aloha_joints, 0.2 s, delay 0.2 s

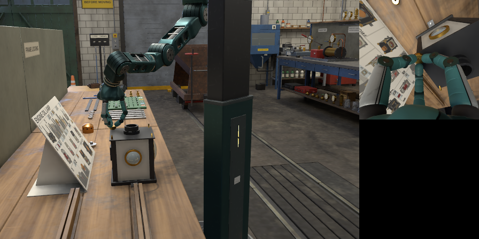R joints -103 55 39 -39 -107 -77, 25 538 190, 1 0 -100, -99 14 -1, 12, tips 0 -14 149, 13 7 149, -12 7 149. Torso joints 786. Base. Camera -1067 1308 517, 67 -70 -23, -72 -69 -1
[-1.795, 0.962, 0.689, -0.683, -1.865, -1.343, 0.08, 0.000, -0.014, 0.149, 0.013, 0.007, 0.149, -0.012, 0.007, 0.149, 0.786, 0.000, 0.000, 0.000]

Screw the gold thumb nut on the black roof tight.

[-1.801, 0.779, 1.053, -0.695, -1.693, -1.833, 0.23, 0.000, -0.025, 0.153, 0.023, 0.013, 0.153, -0.021, 0.012, 0.153, 0.786, 0.000, 0.000, 0.000]
